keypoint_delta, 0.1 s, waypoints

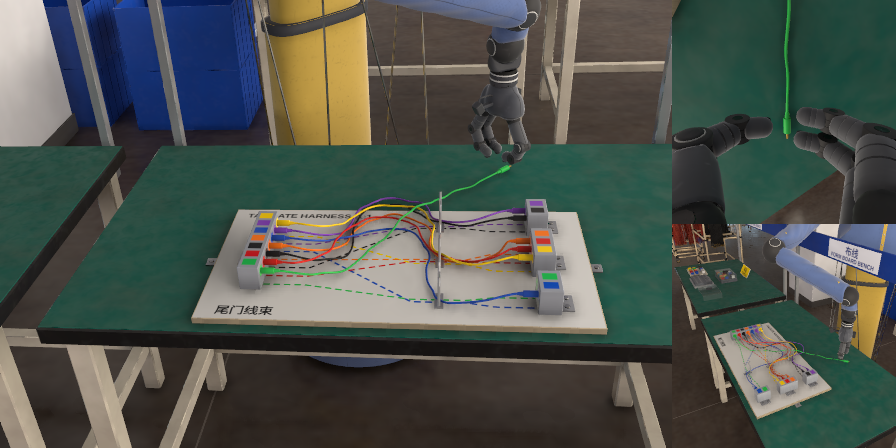R 317 834 1603, -1 100 0, -54 -1 84, 24, tips 0 -24 158, 15 23 160, -15 23 160. Base. Camera 882, -3 52 85, 100 6 0

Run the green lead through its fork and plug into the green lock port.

R500499499497500505502500498t500499500i500500500m500500500 B500500500
